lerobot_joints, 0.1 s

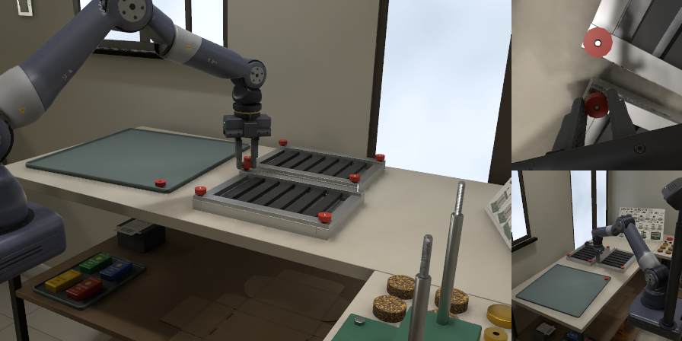R joints 26 58 54 0 69 -68, 594 -256 49, -1 0 -100, 67 -74 -1, 25. Torso joints 511. Base. Camera -505 -889 445, 83 46 -31, 49 -87 1
{"j1.pos": 25.5, "j2.pos": 57.9, "j3.pos": 53.7, "j4.pos": -0.2, "j5.pos": 69.0, "j6.pos": -67.8, "grip.pos": 23, "t1.pos": 511.2, "forward.pos": 0.0, "left.pos": 0.0, "turn_left.pos": 0.0}

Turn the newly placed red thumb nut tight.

{"j1.pos": 25.6, "j2.pos": 57.8, "j3.pos": 53.9, "j4.pos": -0.3, "j5.pos": 68.6, "j6.pos": -39.8, "grip.pos": 18, "t1.pos": 511.2, "forward.pos": 0.0, "left.pos": -0.1, "turn_left.pos": 0.0}
